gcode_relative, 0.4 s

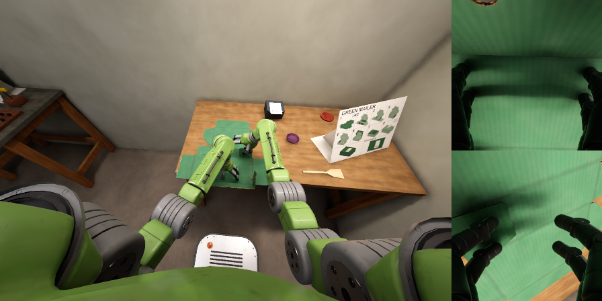R 618 -26 44, 19 43 -88, 16 88 46, 63, tips 18 -39 146, 18 40 146, -18 41 146, -18 -40 147. L 448 46 15, -5 0 -100, -2 100 0, 126, tips 18 73 147, 18 -74 147, -18 -75 146, -18 76 146. Base. Camera 96 5 765, 56 5 -82, 9 -100 0

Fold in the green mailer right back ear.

T1 G91 G1 X1.8 Y-16.8 Z19.4 A5.2 B0.4 C0.2 S66.2
T1 M100 (thumb) -0.1 -1.3 0.5
T2 G91 G1 X0.3 Y0.2 Z-0.2 A0.0 B0.0 C0.0 S125.7
T2 M100 (thumb) 1.1 1.4 -0.2
T2 M100 (middle) 0.0 1.4 0.3
T2 M100 (ring) 0.0 -2.1 -0.4
